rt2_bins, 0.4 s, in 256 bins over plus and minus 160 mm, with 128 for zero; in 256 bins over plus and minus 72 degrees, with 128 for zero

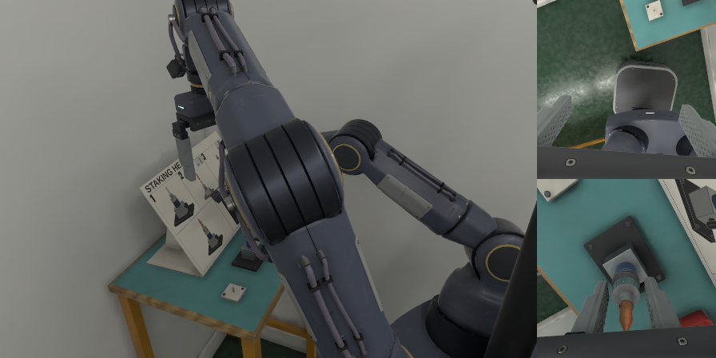R 628 -33 100, 0 0 -100, 100 -3 0, 36. L 410 177 464, 0 0 -100, 0 -100 0, 110. Base. Camera -82 493 736, 67 -57 -47, -67 -74 -5

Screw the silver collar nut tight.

0 128 128 128 128 128 212 171 128 128 128 128 128 128 0 128 128 128
